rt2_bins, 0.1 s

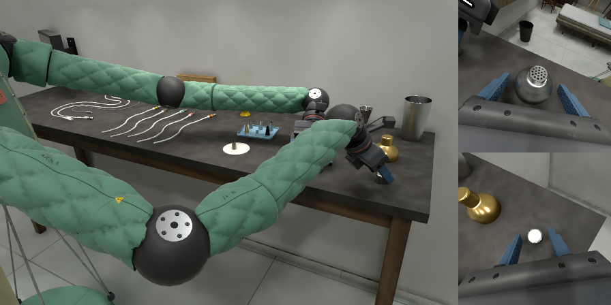R 1064 -291 829, 62 0 -79, 0 -100 0, 53. L 935 -152 825, -41 -70 -58, -86 50 0, 98. Camera 500 -932 1302, 21 87 -45, 96 -27 -6

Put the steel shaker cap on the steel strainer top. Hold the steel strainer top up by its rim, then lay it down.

0 129 128 126 128 128 128 132 127 126 126 128 128 128 27
